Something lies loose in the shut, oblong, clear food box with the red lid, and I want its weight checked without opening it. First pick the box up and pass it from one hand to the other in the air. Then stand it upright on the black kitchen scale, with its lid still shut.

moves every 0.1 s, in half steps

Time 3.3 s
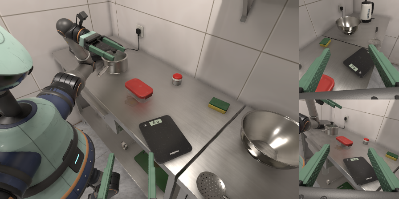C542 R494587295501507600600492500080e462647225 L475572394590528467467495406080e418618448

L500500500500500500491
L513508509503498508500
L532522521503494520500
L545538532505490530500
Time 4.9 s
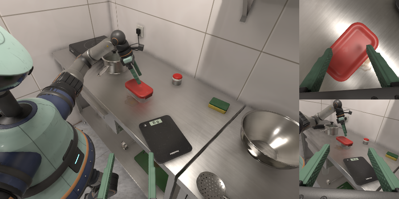C542 R494587295501507600600492500080e462647225 L494626429539592499501499400071e414613449

L503536517503496515500
L502520510503498508500
hold
L500500500
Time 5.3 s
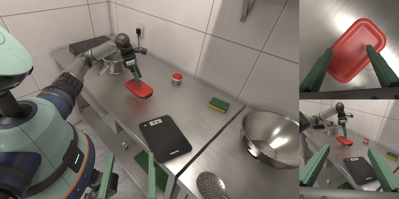C542 R494587295501507600600492500080e462647225 L494630431534594501502500400071e415612449

hold
hold
L500508496
L499522488
L499530488
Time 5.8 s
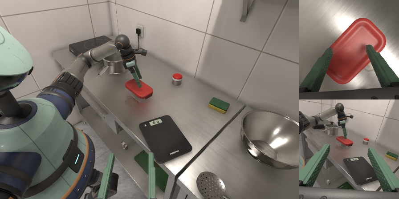C542 R494587295501507600600492500080e462647225 L494632430534594501502500400071e415613449

L499528493
L499524497
L500522500
L510516489500504500500
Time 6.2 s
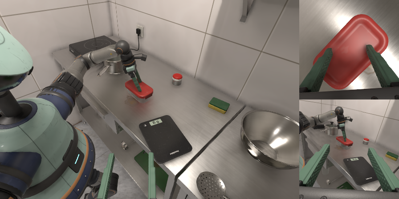C542 R494587295501507600600492500080e462647225 L494637429535594501502501400071e413614448

L522512471499514502500
L534512455497522501500
L539510450497524501500
L540510448496526503500
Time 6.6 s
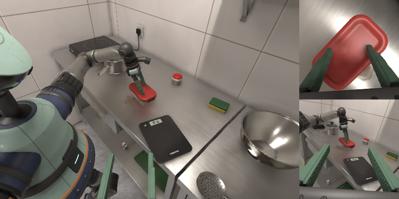C542 R494587295501507600600492500080e462647225 L500638421535594498489501401071e419609450

L541510449496528503500
L541510449496528503500
L542510452497528501500
L536510460497524501500
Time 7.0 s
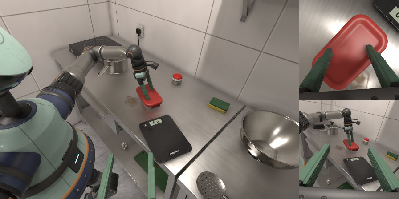C542 R494587295501507600600492500080e462647225 L509638411534594491470501405071e428601450

L525510472496516503500
L515496483496512503500
L506474492496508500500
L504462504492510494500
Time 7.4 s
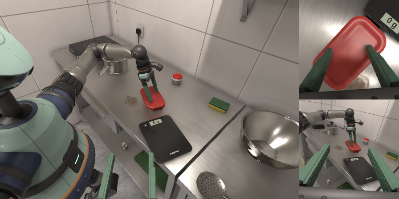C542 R494587295501507600600492500080e462647225 L513636407532594487461500408071e433597449

L503466515485518486509
L503476521480522483500
L502478523480524483500
L499480524482524482500
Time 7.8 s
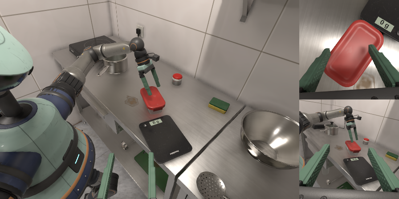C542 R494587295501507600600492500080e462647225 L513629411539587470447494415080e426603450

L496480529482524482500
L493482532480524483500
L490486533480524483500
L487488534482524482500
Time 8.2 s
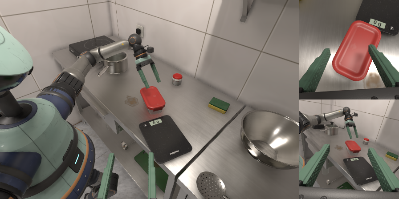C542 R494587295501507600600492500080e462647225 L511625418543575450432490427080e421610450

L485490535482524482500
L482498536480524481500
L482502536480524481500
L482510536482524482500
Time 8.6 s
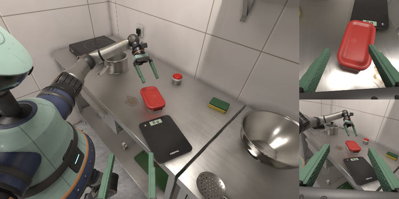C542 R494587295501507600600492500080e462647225 L508624426542561433419491442080e418614449

L480518535482524482500
L479530532482524482500e500494500
L480544526482524482500e508490502
L485552517483520485500
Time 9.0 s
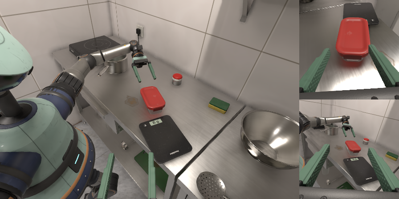C542 R494587295501507600600492500080e462647225 L503631433535545418409496459080e419613449

L492552507487516487500
L496546500491512491500
L498532499494508495500
L500518500497504496500
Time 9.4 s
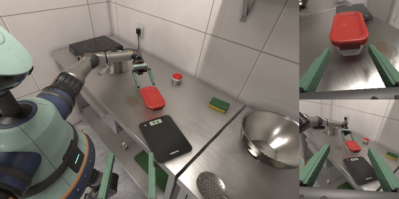C542 R494587295501507600600492500080e462647225 L502641434530536412405499468080e423611449

L500508500
hold
hold
L501504498
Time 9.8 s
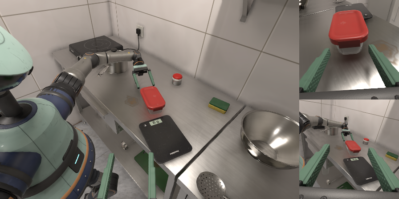C542 R494587295501507600600492500080e462647225 L502642434530536411405500468080e424611449

L505520491496500498500
L507538481492498498500
L509544473492498498500e513488502
L512540468493500496500e518482500
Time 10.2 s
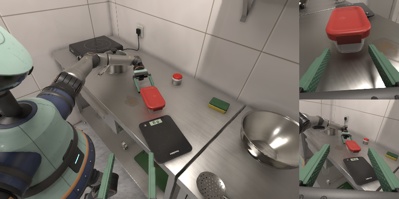C542 R494587295501507600600492500080e462647225 L503648430531531410405500468080e425610450

L514526464496500498500e509492500
L515512463e500504500
L513506462e496506500
L514502460e496504500
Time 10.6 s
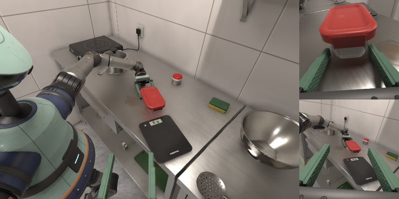C542 R494587295501507600600492500080e462647225 L506652422531530410405500468080e426609450

L511502465e496502500
L510500471
L508500479
L505500485
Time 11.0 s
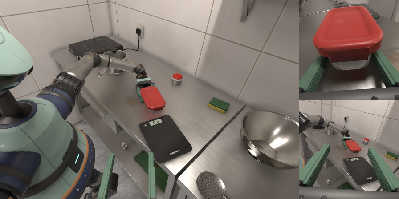C542 R494587295501507600600492500080e462647225 L508652415531530410405500468080e426609450

hold
L501500498
hold
L500500500498500499460
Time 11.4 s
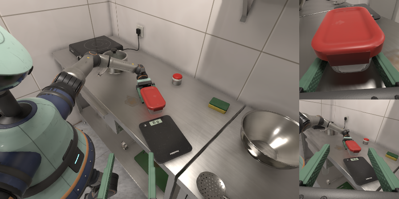C542 R494587295501507600600492500080e462647225 L509652414531530410405500468080e426609450

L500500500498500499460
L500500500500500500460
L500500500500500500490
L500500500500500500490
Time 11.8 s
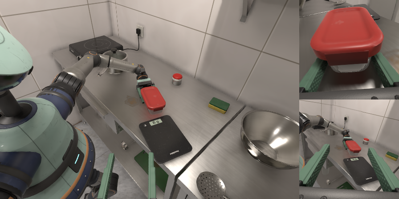C542 R494587295501507600600492500080e462647225 L509652414531529409405500468076e426609450

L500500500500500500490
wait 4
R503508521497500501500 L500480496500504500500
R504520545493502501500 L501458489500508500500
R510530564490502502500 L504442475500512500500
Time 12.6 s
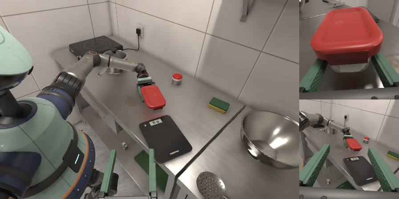C542 R495589300501509600600493499080e463647226 L509648413528529409404500470077e426609450

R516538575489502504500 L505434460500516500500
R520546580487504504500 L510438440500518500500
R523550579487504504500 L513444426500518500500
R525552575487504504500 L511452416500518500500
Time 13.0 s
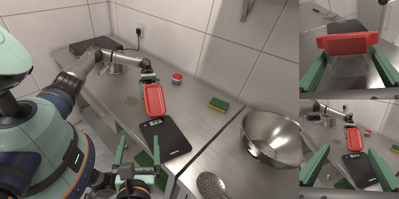C542 R499599317503518598600496498080e467647232 L511635401517530406402500483080e432600450

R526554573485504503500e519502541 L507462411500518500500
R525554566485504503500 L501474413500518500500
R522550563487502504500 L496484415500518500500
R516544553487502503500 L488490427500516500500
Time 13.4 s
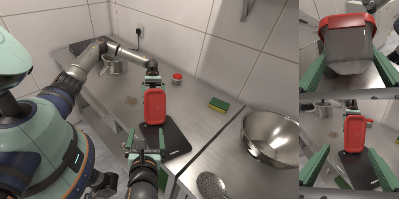C542 R504610332504529596600498497080e470647240 L511628382503529404400500497080e442588447

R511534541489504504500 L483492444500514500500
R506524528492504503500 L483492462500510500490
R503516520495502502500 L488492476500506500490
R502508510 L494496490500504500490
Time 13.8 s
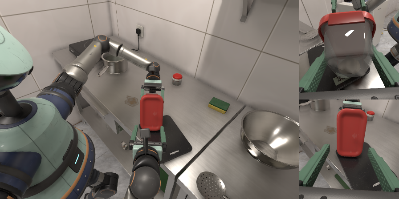C542 R506616339505535593600500495080e472646244 L508626372495529405400500505079e445585445

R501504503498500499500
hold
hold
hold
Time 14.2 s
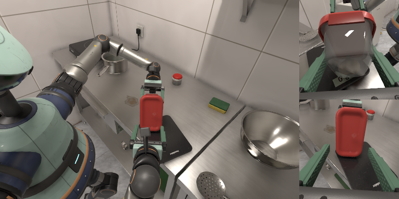C542 R506617339505536593600500495080e472646244 L508626372494529405400500506078e445584445

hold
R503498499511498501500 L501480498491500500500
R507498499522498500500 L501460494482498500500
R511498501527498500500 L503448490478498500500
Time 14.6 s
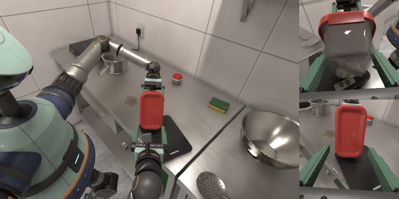C542 R507617339504526596600500496080e470649244 L508621371495521402400500505078e445585445

R511498501529496501500 L506444488475498501500
R511498501530496499500 L510446485472498502500
R512498499530496499500 L509450482472498502500
R513498497529496501500 L507454481472498502500
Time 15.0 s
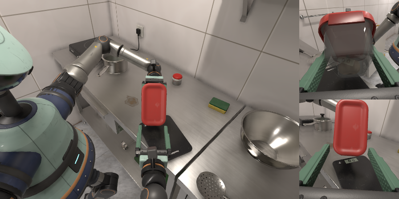C542 R510616339501504600600501499080e463656247 L510609368496501400400500504078e446586445

R513498497529496501500 L509456482473498500500
R510498498529498501500e471526535 L508458484473498500500
R510498498530498499500e474524538 L507460486472496502500
R510498498525496499500e480518535 L506464488475496501500
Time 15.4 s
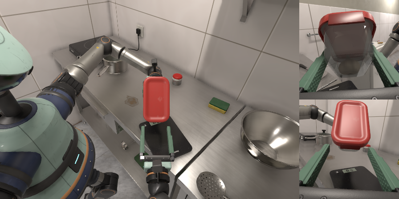C542 R512616338499483599600501501080e457662254 L511600364499481402400500501078e448587444

R508498497522496500500e485512530 L507470490479498501500e514494494
R505498498518498500500 L504476493484500501500e515490492
R504500500512500499500 L503484495488500501500
R503500499506500501500 L501492498
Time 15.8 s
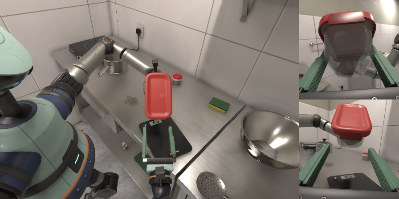C542 R513616338498471596600501503080e454664259 L513596363499471404400500501078e451586443

hold
hold
hold
R501502525503500499500
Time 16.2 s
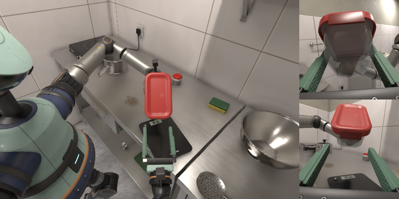C542 R514616338498471596600501503080e454664260 L512596363499471404400500501078e451586443

R500502549505502498500e503498524
R500494558505502498500e510494516
R499488551504502500500e517490506
R500480545e521486502
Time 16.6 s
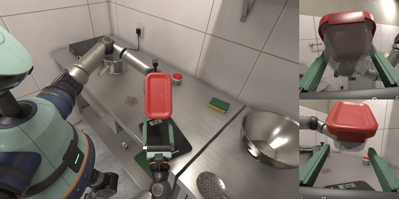C542 R514614350499467594600501502080e456663263 L512596363499471404400500501078e451586443

R499474542e527482500
R498472539e528480498
R497474537e529478497
R499476533501500498500e529478497
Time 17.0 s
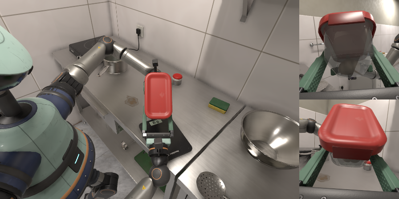C542 R513608359499467594600500502080e462658263 L512596363499471404400500501078e451586443

R500480527
R499484520
R499488515
hold
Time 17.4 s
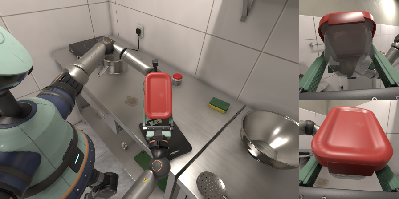C542 R513605363498467594600500502080e465656264 L512596363499471404400500501078e451586443

hold
R500500500
R500500500500500500460
R500500500500500500460
R497500501500500500460
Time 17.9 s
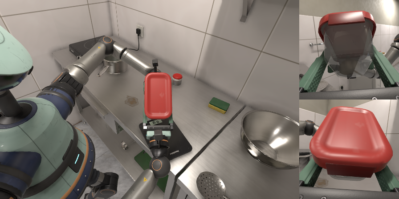C542 R514605363499467594600500502077e465656265 L512596363499471404400500501078e451586443

R497500501500500500490
R498500499500500500490
R500500500500500500490 L503500499498498499500
hold
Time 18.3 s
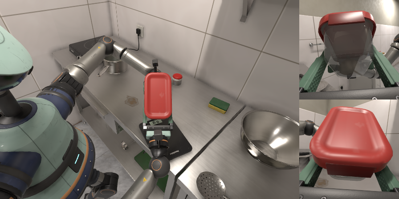C542 R514605363499467594600500501077e465656265 L512596363499471404400500501079e451586443

hold
R497500501500500500500 L500498500
hold
hold
hold
